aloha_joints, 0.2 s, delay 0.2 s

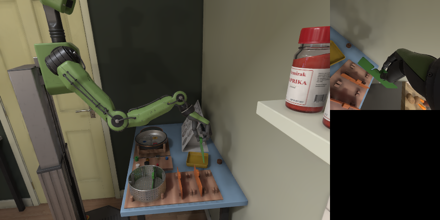R joints 30 22 78 -78 8, 609 -396 271, -12 -23 -97, 94 -33 -4, 7, tips 17 39 124, 22 61 124, 4 59 122, -10 40 66. Torso joints 941. Base. Camera 202 -1084 720, 30 89 -35, 94 -34 -5
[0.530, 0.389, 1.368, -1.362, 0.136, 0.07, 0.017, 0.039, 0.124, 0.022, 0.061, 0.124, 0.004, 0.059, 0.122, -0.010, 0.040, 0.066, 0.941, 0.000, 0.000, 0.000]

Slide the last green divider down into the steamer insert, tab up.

[0.282, 0.418, 1.764, -1.533, 0.228, 0.00, 0.017, 0.057, 0.117, 0.022, 0.053, 0.121, 0.004, 0.053, 0.119, -0.010, 0.040, 0.066, 0.941, 0.000, 0.000, 0.000]
